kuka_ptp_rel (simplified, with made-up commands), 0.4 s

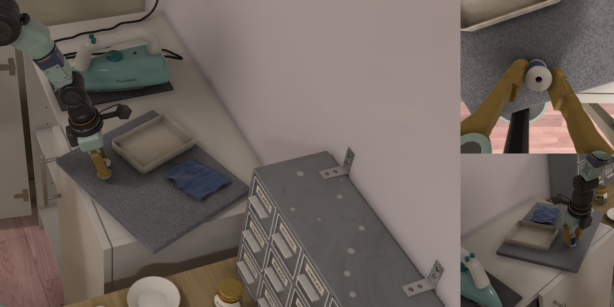R joints 17 40 112 1 13 -1, 388 -99 50, 25 -7 -97, -29 -96 0, 23. Torso joints 722. Camera -65 -1219 1233, 42 60 -68, 87 -49 11

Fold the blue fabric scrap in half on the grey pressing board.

PTP_REL {A1 0.01, A2 -1.11, A3 0.50, A4 -0.03, A5 0.61, A6 0.03}
GRIP(42.4)
